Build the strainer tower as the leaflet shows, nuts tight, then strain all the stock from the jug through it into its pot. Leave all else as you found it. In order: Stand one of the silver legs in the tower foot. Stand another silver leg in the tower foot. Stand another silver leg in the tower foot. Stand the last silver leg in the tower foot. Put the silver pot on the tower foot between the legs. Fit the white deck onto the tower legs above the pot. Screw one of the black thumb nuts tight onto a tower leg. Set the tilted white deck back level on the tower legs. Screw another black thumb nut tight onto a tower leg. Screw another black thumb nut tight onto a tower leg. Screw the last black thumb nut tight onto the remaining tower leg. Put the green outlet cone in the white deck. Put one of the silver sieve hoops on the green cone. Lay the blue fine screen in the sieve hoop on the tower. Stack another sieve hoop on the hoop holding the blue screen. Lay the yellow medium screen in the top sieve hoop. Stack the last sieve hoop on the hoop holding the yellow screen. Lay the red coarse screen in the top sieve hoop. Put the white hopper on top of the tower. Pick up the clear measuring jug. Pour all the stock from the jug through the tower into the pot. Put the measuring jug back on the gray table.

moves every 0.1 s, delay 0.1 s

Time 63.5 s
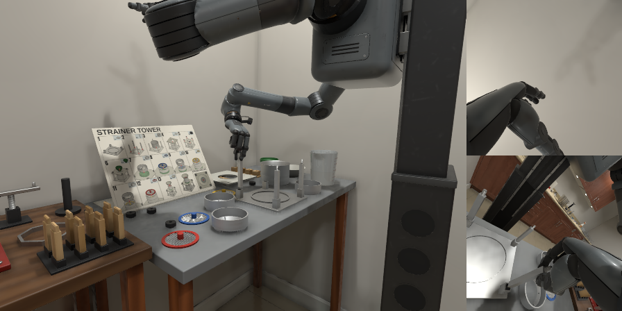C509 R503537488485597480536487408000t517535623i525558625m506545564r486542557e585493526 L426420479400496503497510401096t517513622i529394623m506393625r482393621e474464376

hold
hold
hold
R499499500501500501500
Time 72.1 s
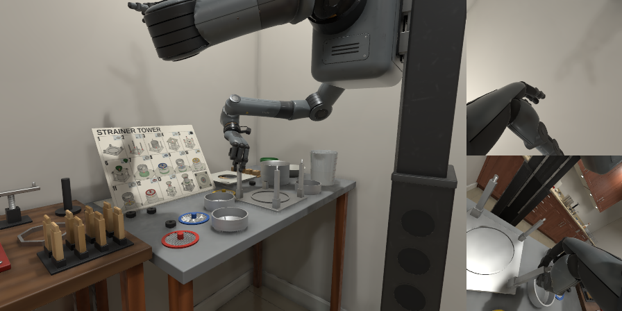C509 R502547488485597481540489409000t516535623i525559625m506545564r486542557e584494524 L426420479400496503497510401096t517513622i529394623m506393625r482393621e474465376

R501500500t500498500i500502500
Rt500497500i500503500
Rt501491500i501508500m500499504r500499504
Ri501507500m500500506r500498506
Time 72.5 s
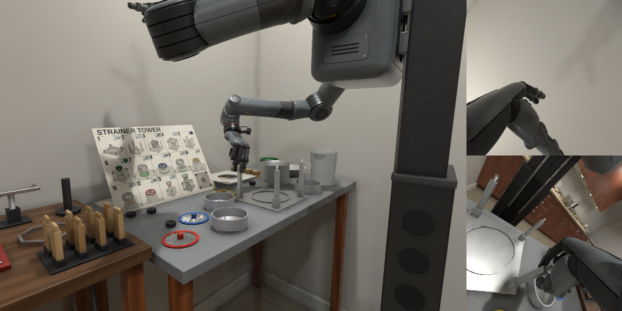C509 R502547488485597481540489409007t516530623i525564625m506544564r487542557e584494524 L426420479400496503497510401096t517513622i529394623m506393625r482393621e474465376

Rm500500506r500498507
Rm500500506r500499505
R500493500m500500505r500500504
R500483500m500500504
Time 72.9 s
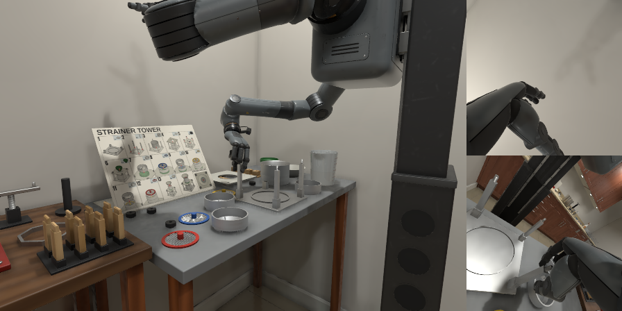C509 R503547488485597481540489409015t517524623i525568625m506544572r487540564e584494524 L426420479400496503497510401096t517513622i529394623m506393625r482393621e474464376

R499475500
R499473500r500500501
R500478505500502501500
R500486512499505501500
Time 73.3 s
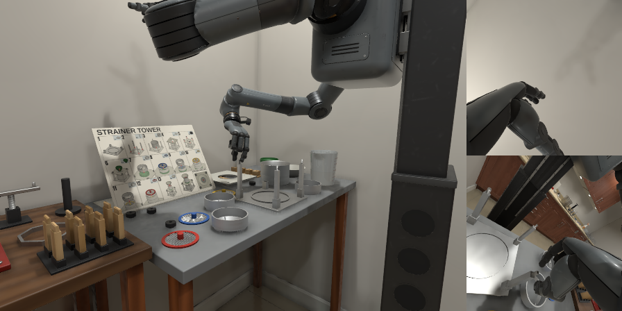C509 R502537488484597482539489409016t517524623i525569625m506544574r487540566e584492526 L426420479400496503497510401096t517513622i529394623m506393625r482393621e474464376

R500493523499509501500
R500496534499512502500
R500497542498515503500
R500498545498517503500
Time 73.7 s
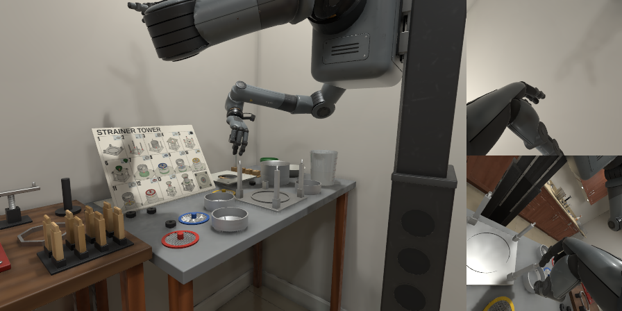C509 R502533500479596483526488404016t517524623i525569625m506544575r487540567e589491529 L426420479400496503497510401096t517513622i529394623m506393625r482393621e474465376

R499499546499517503500
R499499547499517503500
R500499547500518503500
R500500547500518503500
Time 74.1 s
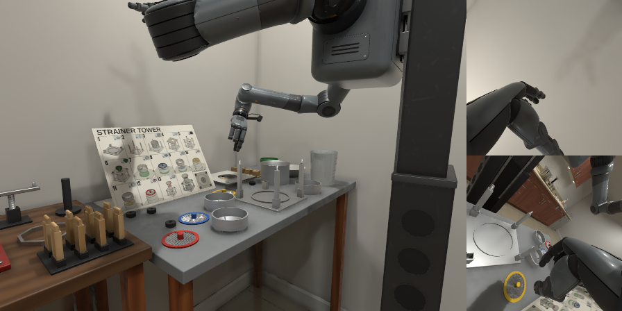C509 R501533520471595487500486401016t517524623i525569625m506544575r487540567e597491533 L426420479400496503497510401096t517513622i529394623m506393625r482393621e474465376

R500500547500518503500
R500500547500518503500
R500500545500517504500
R499500546501517504500
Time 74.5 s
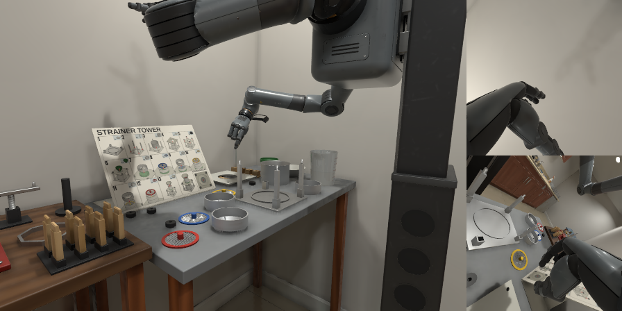C509 R501533541464593495474485405016t517524623i525569625m506544575r487540567e602489534 L426420479400496503497510401096t517513622i529394623m506393625r482393621e474464376

R499500546501517503500
R499500545501518503500
R499500545502518503500
R500500545502517503500
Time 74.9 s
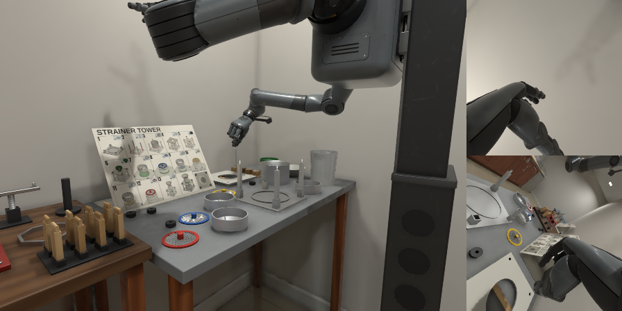C509 R500533565460591508448484416016t517524623i525569625m506544575r487540567e604488536 L426420479400496503497510401096t517513622i529394623m506393625r482393621e474464376

R500499545502517504500
R499500546502518503500
R499500546502518503500
R499500546503518503500
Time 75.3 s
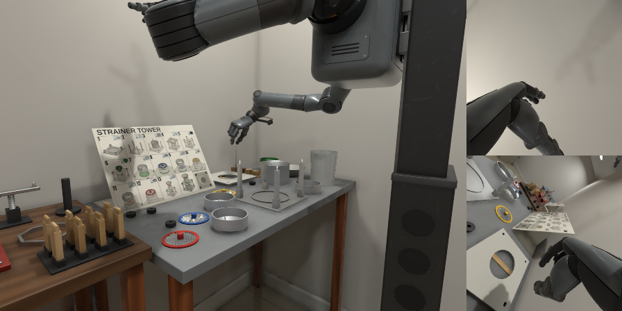C509 R499533583459589518430483430016t517524623i525569625m506544575r487540567e602487537 L426420479400496503497510401096t517513622i529394623m506393625r482393621e474464376

R499500542503516502500
R499500539502515502500
R499500532502513502500
R499500523502510501500
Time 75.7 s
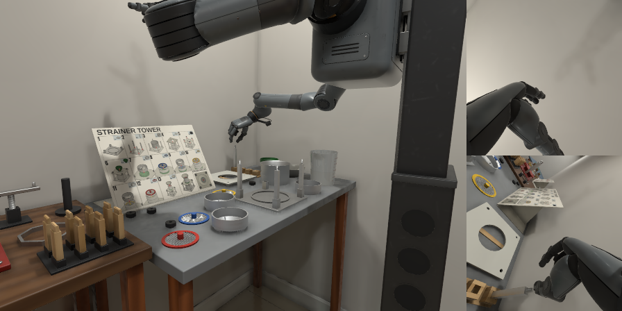C509 R499532602462587530416481448016t517524623i525569625m506544575r487540567e598484539 L426420479400496503497510401096t517513622i529394623m506393625r482393621e474464376

R499500513502506501500
R500499505
hold
hold
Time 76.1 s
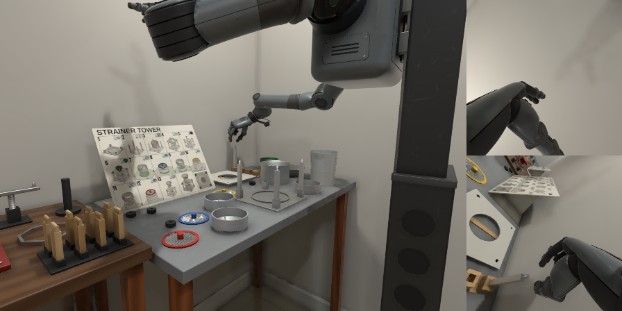C509 R499532607463586535413481454016t517524623i525569625m506544575r487540567e596483539 L426420479400496503497510401096t517513622i529394623m506393625r482393621e474465376

hold
R500510500
R500521500499500499500
R500524499
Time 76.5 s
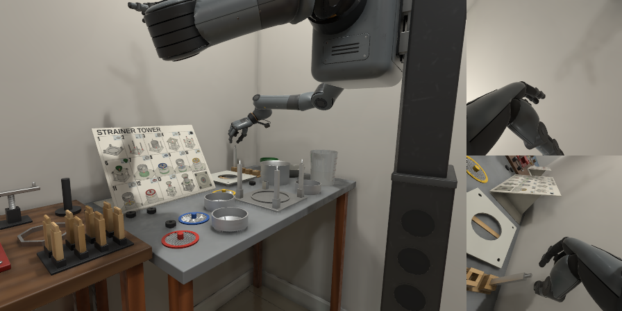C509 R499536607463586534413482454016t517524623i525569625m506544575r487540567e595483539 L426420479400496503497510401096t517513622i529394623m506393625r482393621e474464376

R500522499
R500519500
R500516499
R500509499
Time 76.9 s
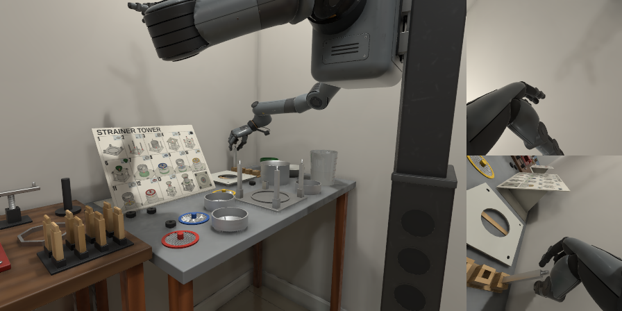C509 R499545607464587534413482454016t517524623i525569625m506544575r487540567e590482538 L426420479400496503497510401096t517513622i529394623m506393625r482393621e474464376

R501503500
hold
Rm500500501
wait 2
Rt500504500i500496500
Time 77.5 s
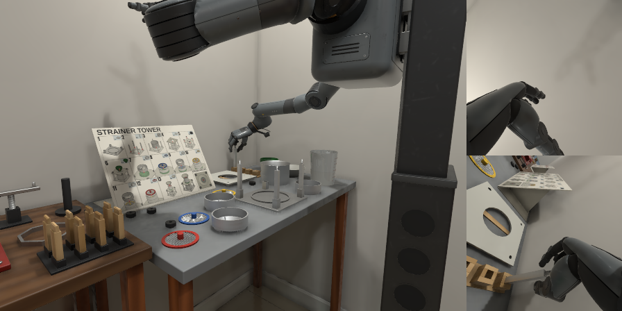C509 R499546607464587534413482454016t517524623i525569625m506544574r487540567e588482538 L426420479400496503497510401096t517513622i529394623m506393625r482393621e474465376

hold
Rt500504500
Rt500503500i500496500
Rt500503500i500496500
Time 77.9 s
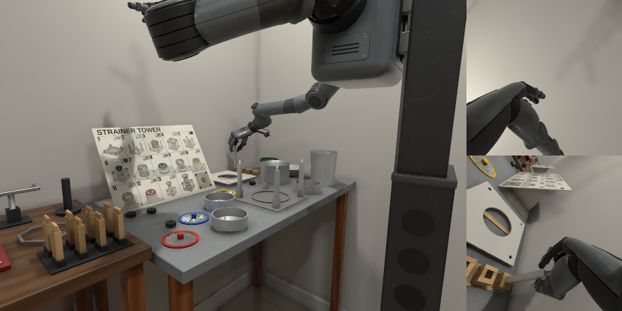C509 R499546607464587534413482454010t517528623i525565625m506544574r487540567e588482538 L426420479400496503497510401096t517513622i529394623m506393625r482393621e474465376

Rt500503500i500496500
Rt500503500i500496500
Rt500499500i500496500
Rt500498500i500496500
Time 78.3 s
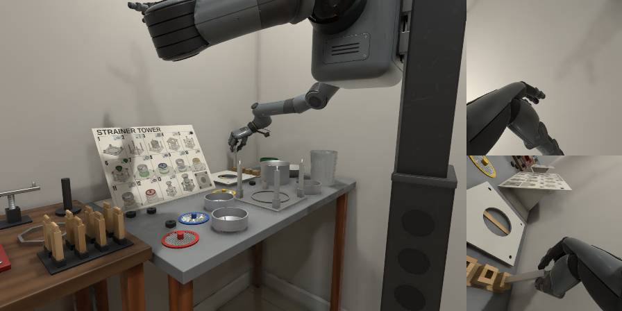C509 R499546607464587534413482454005t517530623i525560625m506544574r487540567e588482538 L426420479400496503497510401096t517513622i529394623m506393625r482393621e474465376

Ri500496500
Ri500496500
Ri500495500
Rt500503500i500498499
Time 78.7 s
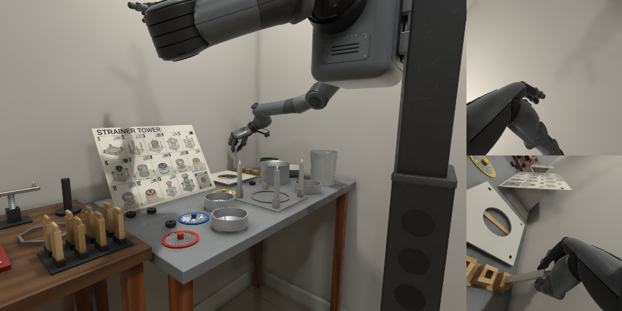C509 R499546607464587534413482454005t517528623i524556625m506544574r487540567e588482538 L426420479400496503497510401096t517513622i529394623m506393625r482393621e474465376

Rt501507499i500495498m500500499r500500498
Rt501510498i500492496m500500497r500500497
Rt501510497i499491496
R500496500t501510497i499490496m500500497r500500497
R500485500t501506499i499493498m500500497r500500497
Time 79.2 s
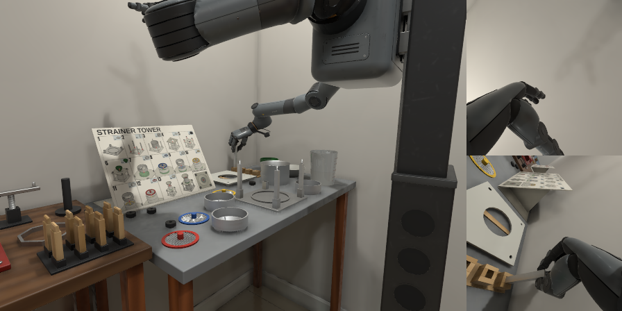C509 R499546607464587534413482454002t516531623i524554624m506544571r487540564e589482538 L426420479400496503497510401096t517513622i529394623m506393625r482393621e474465376

R500476500t501504500i500496499m500500497
R500474500m500500497r500500497
R502478493t501506499i499495498m500500497r500501498
R504485483t502507498i500494498r500501498
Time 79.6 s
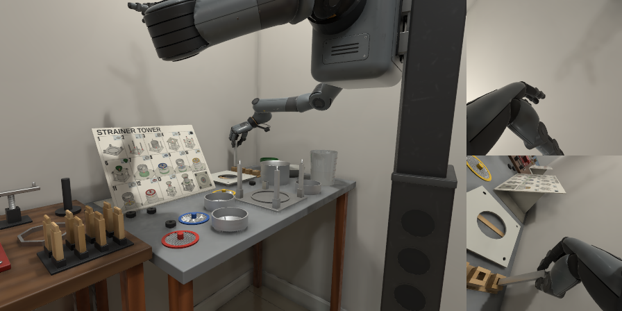C509 R499538607464587534413482454003t516530624i524554625m506544568r487540561e593483538 L426420479400496503497510401096t517513622i529394623m506393625r482393621e474464376

R507492470t502508498i500493497m500500498r500501498e534515493
R510493459t502509498i500492497m500501498r500501498
R513495451t501509497i499490496r500501498
R514496448t501510497m500500498
